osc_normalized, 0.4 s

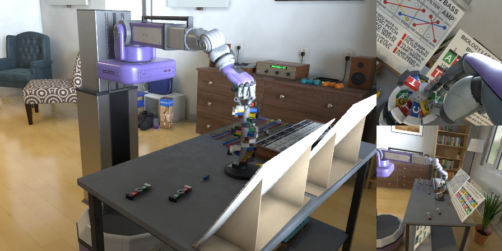R 728 -140 256, 3 10 -99, 100 -1 3, 12, tips 15 33 122, 23 61 122, 7 59 124, -8 28 64, -17 31 55. Base. Camera 1260 -1090 525, -60 74 -31, 77 63 3

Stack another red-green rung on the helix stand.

[0.001, -0.002, 0.025, 0.000, 0.000, 0.000, 0.56, 0.001, -0.036, 0.002, 0.000, 0.035, 0.001, 0.001, 0.036, 0.001, 0.012, 0.000, -0.001, -0.001, 0.000, 0.011, 0.000, 0.000, 0.000]
